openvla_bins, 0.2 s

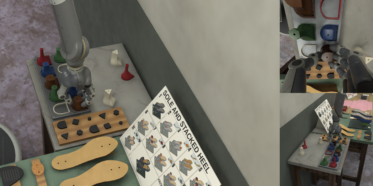R -249 23 1801, -7 65 75, 93 -22 28, 30, tips 0 -26 176, 30 18 177, 0 27 178, -30 18 177. Base. Camera 1437, 12 -66 -74

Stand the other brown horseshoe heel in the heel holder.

128 127 127 128 128 128 58 128 120 130 128 131 128 128 138 130 128 131 128 128 128 128
